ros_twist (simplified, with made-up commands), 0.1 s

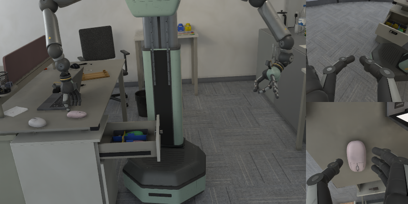R 285 -453 266, 1 6 -100, -100 8 0, 64, tips 0 -41 145, 23 41 147, 0 41 147, -23 41 147. L 210 537 326, 53 -63 -57, -77 -64 0, 10, tips 0 15 145, 23 -102 129, 0 -12 147, -23 -101 131. Base. Camera 1793 284 912, -91 -17 -38, -16 99 -6

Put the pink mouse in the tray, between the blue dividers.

right_twist: {linear: {x: 0.006, y: -0.002, z: -0.088}, angular: {x: -0.03, y: -0.02, z: -0.04}}
right_gripper: {position: 0.065}
right_thumb: {thumb_x: 0.000, thumb_y: 0.000, thumb_z: 0.000}
right_index: {index_x: 0.000, index_y: 0.000, index_z: 0.000}
right_middle: {middle_x: 0.000, middle_y: 0.000, middle_z: 0.000}
right_ring: {ring_x: 0.000, ring_y: 0.000, ring_z: 0.000}
left_twist: {linear: {x: 0.000, y: 0.000, z: 0.000}, angular: {x: 0.00, y: 0.00, z: 0.00}}
left_gripper: {position: 0.010}
left_thumb: {thumb_x: 0.000, thumb_y: 0.000, thumb_z: 0.000}
left_index: {index_x: 0.000, index_y: 0.000, index_z: 0.000}
left_middle: {middle_x: 0.000, middle_y: 0.000, middle_z: 0.000}
left_ring: {ring_x: 0.000, ring_y: 0.000, ring_z: 0.000}
cmd_vel: {linear: {x: 0.000, y: 0.000}, angular: {z: 0.00}}
